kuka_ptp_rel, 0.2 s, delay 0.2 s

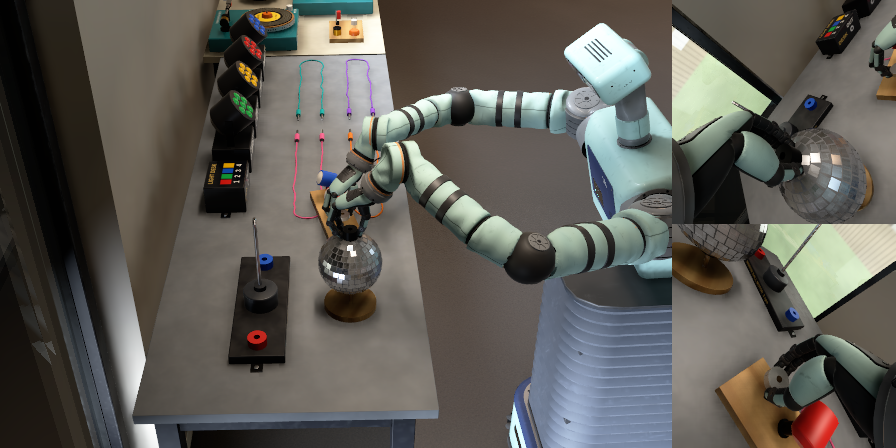R joints 92 44 -59 73 90 -74 43, 700 -92 67, 0 0 -100, 89 45 0, 23, tips 13 21 104, 20 57 106, 5 57 105. L joints 102 52 -56 76 98 -93 61, 693 150 190, 0 -1 -100, -98 21 0, 20, tips 13 -22 104, 20 -53 105, 4 -56 105. Torso joints 139. Base. Camera 748 1490 1149, -2 -82 -57, -100 3 -1

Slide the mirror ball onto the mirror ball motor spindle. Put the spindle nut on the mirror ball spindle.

R: PTP_REL {A1 2.41, A2 2.90, A3 0.37, A4 2.43, A5 5.40, A6 -2.70, A7 -1.49}
R: GRIP(8.6)
L: PTP_REL {A1 5.27, A2 -1.02, A3 -0.07, A4 -1.68, A5 4.61, A6 -5.25, A7 2.55}
L: GRIP(5.1)
SET_torso({t1 1.7})
